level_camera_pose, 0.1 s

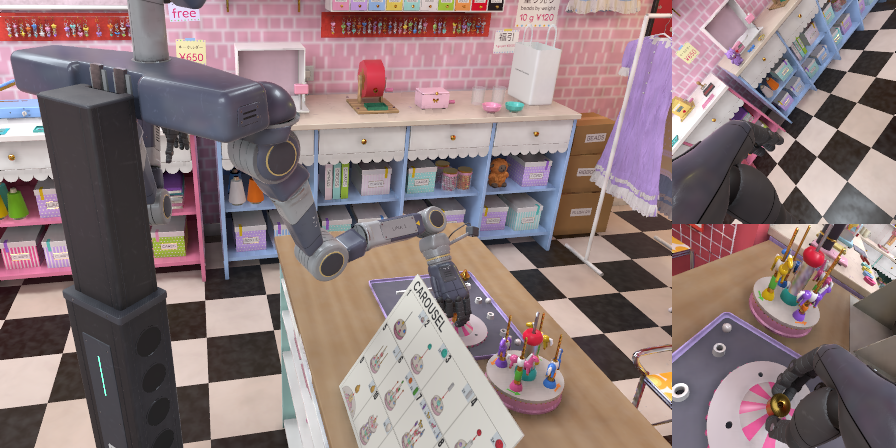R 314 815 1164, 17 98 4, 24 0 -97, 22, tips 15 26 125, 24 62 126, 6 63 126, -10 40 66, -21 39 60. L -436 570 1586, 0 100 -1, -16 -1 -99, 96, tips 15 12 123, 21 -106 124, 4 -106 125, -13 -107 122, -28 -104 102. Base. Camera 858, 1 44 90, 100 -3 0
R579704541517598504524500403022t500500500i500500500m500500500r500500500l500500500 L391642647500600499484499401096t500500500i500500500m500500500r500500500l500500500 B500500500

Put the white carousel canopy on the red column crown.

R579704541517599504524500403006t500503499i500495500m500497499
